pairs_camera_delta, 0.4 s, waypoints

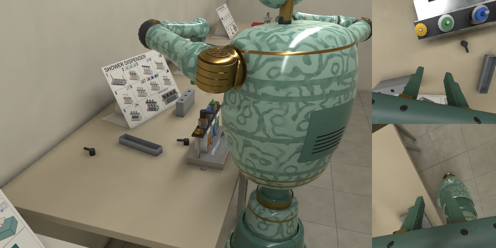R 409 -242 1509, -1 89 46, 88 22 -41, 37. L 47 -184 1456, 0 89 45, -70 32 -64, 39. Base. Camera 730, 0 -89 -45

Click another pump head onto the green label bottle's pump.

R: position x=+1 y=+0 z=-1 | L: position x=+1 y=+0 z=-1 rotation rx=+0.2 ry=+0.0 rz=+0.0 | base forward=+8 left=+5 turn_left=-1.5
